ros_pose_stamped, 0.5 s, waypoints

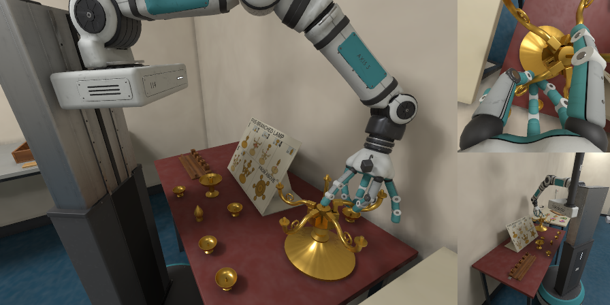R 654 -35 171, -26 -21 -94, -9 98 -19, 7, tips 0 -12 147, 89 -29 145, 7 9 146, -7 9 146, -89 -29 145. Base. Camera 417 -545 544, -15 91 -40, 99 14 -7
pose: {position: {x: 0.6536, y: -0.0354, z: 0.1713}, orientation: {x: 0.032, y: -0.985, z: 0.100, w: 0.137}}
gripper: {position: 0.0071}
thumb: {thumb_x: 0.0000, thumb_y: -0.0116, thumb_z: 0.1467}
index: {index_x: 0.0893, index_y: -0.0288, index_z: 0.1454}
middle: {middle_x: 0.0070, middle_y: 0.0090, middle_z: 0.1458}
ring: {ring_x: -0.0071, ring_y: 0.0093, ring_z: 0.1456}
little: {little_x: -0.0891, little_y: -0.0287, little_z: 0.1449}
base: {forward: 0.0000, left: 0.0000, turn_left: 0.000}

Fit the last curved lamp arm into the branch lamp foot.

pose: {position: {x: 0.6517, y: -0.0361, z: 0.1656}, orientation: {x: 0.033, y: -0.985, z: 0.100, w: 0.137}}
gripper: {position: 0.0100}
thumb: {thumb_x: -0.0020, thumb_y: 0.0173, thumb_z: 0.1248}
index: {index_x: 0.0893, index_y: -0.0288, index_z: 0.1455}
middle: {middle_x: 0.0028, middle_y: -0.0110, middle_z: 0.1338}
ring: {ring_x: -0.0010, ring_y: -0.0107, ring_z: 0.1326}
little: {little_x: -0.0887, little_y: -0.0286, little_z: 0.1451}
base: {forward: 0.0002, left: 0.0000, turn_left: 0.000}
